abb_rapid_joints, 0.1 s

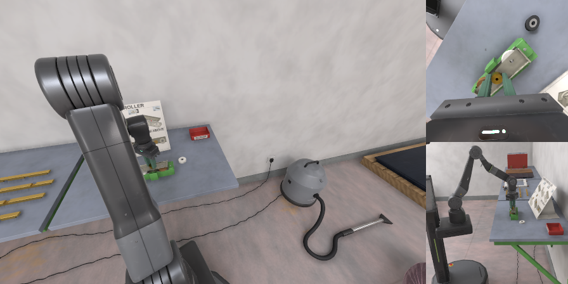R joints 3 35 89 0 56 56, 534 -94 942, 0 0 -100, 86 51 0, 23. Torso joints 447. Base. Camera -95 -47 1503, 67 -43 -60, -54 -84 0
MoveAbsJ [3.3,35.0,88.9,-0.4,56.0,56.4], vmax, fine, tool0;
g_MoveTo 23.1;
Set_torso [447.0];
Set_base [0.0,0.0,0.0];

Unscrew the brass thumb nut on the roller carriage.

MoveAbsJ [3.4,35.1,88.8,-0.1,56.4,31.1], vmax, fine, tool0;
g_MoveTo 0.2;
